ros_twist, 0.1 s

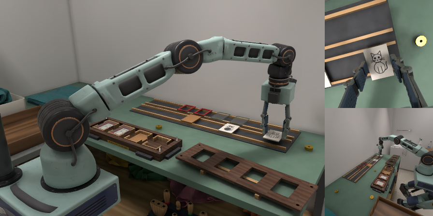R 667 -316 52, 8 0 -100, 0 -100 0, 55. Base. Camera -336 -601 512, 73 58 -35, 61 -79 -3

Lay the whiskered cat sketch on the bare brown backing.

twist: {linear: {x: -0.095, y: 0.149, z: 0.096}, angular: {x: 0.00, y: 0.00, z: 0.00}}
gripper: {position: 0.047}
cmd_vel: {linear: {x: 0.000, y: 0.000}, angular: {z: 0.00}}
